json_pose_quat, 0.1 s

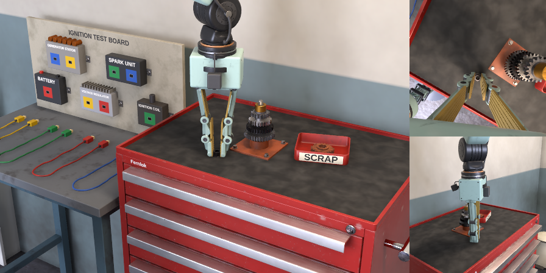R 654 -353 27, 0 0 -100, 43 -90 0, 18. Camera -540 -1106 693, 76 50 -41, 55 -84 -1
{"arm": {"position": [0.654, -0.353, 0.027], "rotation": [0.001, 0.975, 0.221, -0.002], "gripper": 0.018}}

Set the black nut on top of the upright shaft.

{"arm": {"position": [0.654, -0.353, 0.031], "gripper": 0.000}}
